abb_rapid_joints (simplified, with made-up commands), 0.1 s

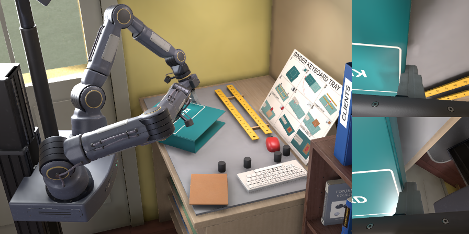R joints -15 78 54 77 -46 72 -76, 336 201 62, -38 19 -91, -46 -89 1, 0. L joints 38 25 -1 99 14 34 100, 465 442 64, 39 -18 -90, 45 89 1, 0. Torso joints 479. Base. Camera 602 -1427 1111, -11 85 -51, 99 9 -6
T_ROB_R: MoveAbsJ [-14.6,78.2,54.5,77.1,-45.7,72.3,-76.2], v10, fine, tool0;
T_ROB_R: g_MoveTo 0.0;
T_ROB_L: MoveAbsJ [38.0,25.3,-0.5,98.7,14.5,33.5,100.0], v10, fine, tool0;
T_ROB_L: g_MoveTo 0.0;
Set_torso [478.7];
Set_base [0.0,0.0,0.0];

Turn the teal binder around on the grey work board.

T_ROB_R: MoveAbsJ [-15.8,80.3,55.1,69.8,-46.0,79.9,-88.0], v300, fine, tool0;
T_ROB_L: MoveAbsJ [37.7,22.2,-2.7,104.2,16.7,28.8,104.9], v300, fine, tool0;
